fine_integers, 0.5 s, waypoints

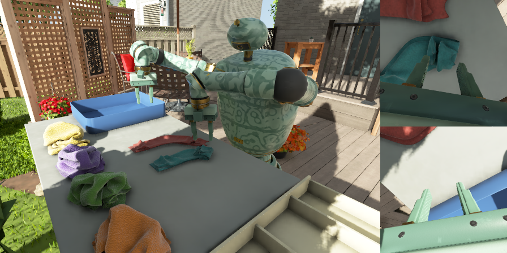R 533 -259 949, 0 0 -100, 94 -34 0, 46. L 474 74 876, -6 9 -99, -55 83 11, 50. Base. Camera 975 620 1232, -58 -72 -39, -78 62 1
53258,-25882,94923,25660,18106,-17,4581,47365,7408,87597,8905,-29708,-1623,4969,0,0,0

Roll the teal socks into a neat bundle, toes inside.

53254,-25885,94926,25654,18103,-20,4581,47012,8182,87368,8967,-29921,-404,4969,-3,-9,0
